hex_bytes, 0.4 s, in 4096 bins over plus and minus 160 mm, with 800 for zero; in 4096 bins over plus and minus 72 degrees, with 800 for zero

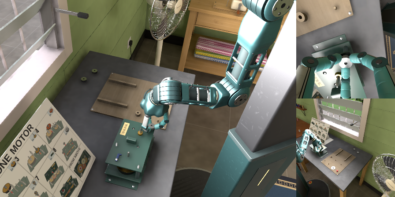R 84 799 675, 0 100 0, 44 0 -90, 19, tips 0 -17 151, 15 9 151, -15 9 151. Base. Camera 892, 6 70 71, 100 -9 0

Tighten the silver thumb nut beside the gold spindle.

8038037F17FE80668AD8480074684A8D388186F72D879874800800800
